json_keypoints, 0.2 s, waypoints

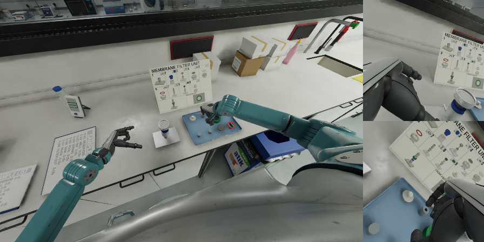R 456 -296 124, 0 -4 -100, 100 5 0, 32, tips 15 15 109, 16 80 109, 6 43 74. L 435 81 174, 17 -85 -50, -98 -19 0, 72, tips 15 12 123, 16 -106 124, 6 -44 74. Base. Camera 92 -25 653, 59 -20 -78, -33 -95 0
{"right": {"points": [456.0, -292.1, 244.3, 430.4, -297.5, 124.4, 482.3, -295.2, 124.5], "thumb": [15.2, 14.6, 108.6], "index": [15.6, 79.8, 109.3], "middle": [6.2, 43.3, 74.0]}, "left": {"points": [414.9, 183.0, 233.2, 389.8, 72.0, 173.6, 480.1, 89.8, 173.6], "thumb": [15.2, 12.3, 123.0], "index": [15.6, -105.5, 123.8], "middle": [6.1, -43.9, 74.4]}, "base": [0.0, 0.0, 0.000]}

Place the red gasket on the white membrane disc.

{"right": {"points": [448.8, -340.7, 229.1, 423.9, -351.1, 109.3, 475.7, -346.7, 109.4], "thumb": [15.2, 14.5, 108.7], "index": [15.5, 80.0, 109.3], "middle": [6.2, 43.5, 73.9]}, "left": {"points": [415.0, 182.7, 233.2, 390.2, 71.7, 173.5, 480.1, 89.5, 173.4], "thumb": [15.1, 11.9, 123.1], "index": [15.8, -105.7, 124.2], "middle": [6.1, -43.9, 74.3]}, "base": [0.2, -0.3, 0.000]}
